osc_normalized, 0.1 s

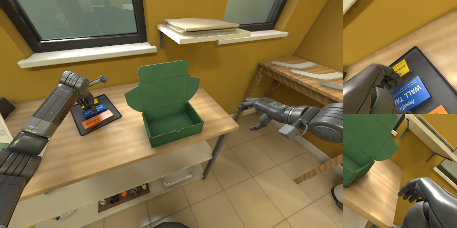R 502 -293 921, 35 14 -93, 86 35 37, 66, tips 15 6 124, 21 87 125, 4 88 125, -13 88 122, -28 90 109. L 663 414 837, 0 0 -100, -76 -65 0, 61, tips 15 -9 124, 21 -85 125, 4 -85 125, -12 -86 122, -27 -88 109. Base. Head 0 35. Camera 158 0 1275, 72 0 -69, 0 -100 0

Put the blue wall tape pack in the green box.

[0.000, 0.000, 0.000, 0.000, 0.000, 0.000, -0.39, 0.000, 0.000, 0.000, 0.000, 0.000, 0.000, 0.000, 0.000, 0.000, 0.000, 0.000, 0.000, 0.000, 0.000, 0.000, -0.001, -0.001, -0.022, 0.000, 0.000, 0.000, -0.27, 0.000, 0.000, 0.000, 0.000, 0.000, 0.000, 0.000, 0.000, 0.000, 0.000, 0.000, 0.000, 0.000, 0.000, 0.000, 0.000, 0.000, 0.000, 0.000, 0.000]
